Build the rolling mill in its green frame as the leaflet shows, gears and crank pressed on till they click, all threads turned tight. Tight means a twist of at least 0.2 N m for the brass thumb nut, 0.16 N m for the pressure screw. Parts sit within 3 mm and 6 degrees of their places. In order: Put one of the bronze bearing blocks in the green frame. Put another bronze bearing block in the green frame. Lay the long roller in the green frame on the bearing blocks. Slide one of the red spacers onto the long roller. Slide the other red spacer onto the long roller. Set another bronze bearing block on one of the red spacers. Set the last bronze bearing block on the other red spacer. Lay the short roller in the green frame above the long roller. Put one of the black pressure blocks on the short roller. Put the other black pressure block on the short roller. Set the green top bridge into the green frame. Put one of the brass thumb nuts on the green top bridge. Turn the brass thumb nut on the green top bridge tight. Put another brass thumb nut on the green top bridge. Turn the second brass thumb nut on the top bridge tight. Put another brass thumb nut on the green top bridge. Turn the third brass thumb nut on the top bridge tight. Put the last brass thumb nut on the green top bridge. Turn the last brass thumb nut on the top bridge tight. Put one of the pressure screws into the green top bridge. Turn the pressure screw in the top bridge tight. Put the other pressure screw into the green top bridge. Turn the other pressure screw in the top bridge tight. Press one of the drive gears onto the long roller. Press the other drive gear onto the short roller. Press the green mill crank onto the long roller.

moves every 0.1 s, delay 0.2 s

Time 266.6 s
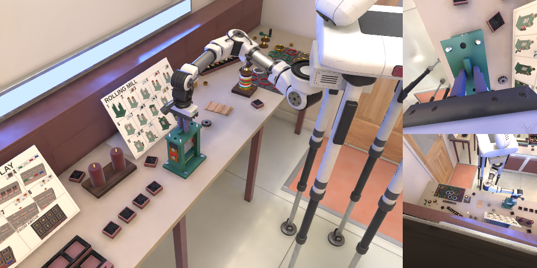C541 R480734517500600500419500559023e534676591

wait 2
R501488503499500499500
R502478509499499499513
R505478528500497499500
R508486547500495500500
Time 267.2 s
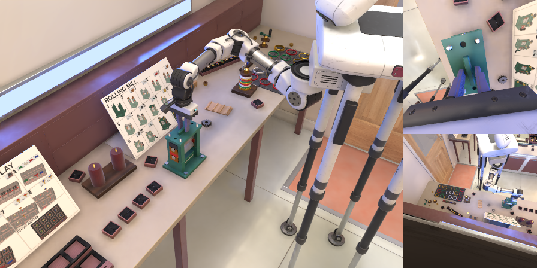C541 R480732518500600499419501559023e535675591

R510494560500494500500
R511498564500493500500
R511500565500493500500
R511500566500493500500
